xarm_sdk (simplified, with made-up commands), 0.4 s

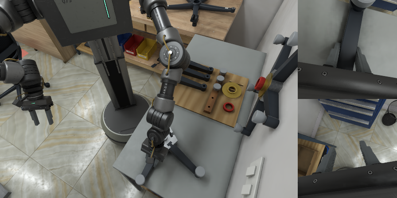R 412 -333 173, 55 -13 -82, -23 -97 0, 56. L 681 100 18, 27 -27 -92, -70 -72 0, 33. Camera 896 90 884, -54 9 -83, 25 97 -7
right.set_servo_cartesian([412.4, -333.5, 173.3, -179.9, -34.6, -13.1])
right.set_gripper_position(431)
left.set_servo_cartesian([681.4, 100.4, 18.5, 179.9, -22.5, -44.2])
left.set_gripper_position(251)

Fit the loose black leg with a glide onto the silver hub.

right.set_servo_cartesian([412.4, -333.2, 173.3, -179.9, -34.6, -13.1])
left.set_servo_cartesian([681.6, 100.3, 18.3, 179.7, -22.0, -44.2])
left.set_gripper_position(414)
